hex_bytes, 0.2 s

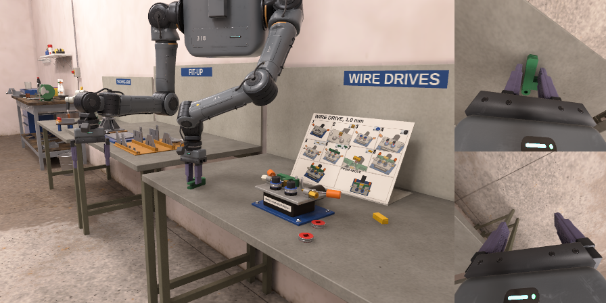R -471 305 1250, 0 100 -4, -92 -2 -40, 94. L -133 411 1395, 0 100 -1, -80 0 60, 34. Base. Camera 442, 0 21 98, 100 1 0

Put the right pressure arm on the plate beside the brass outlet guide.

8008008008008008000008018028728067FB800A3F800800800
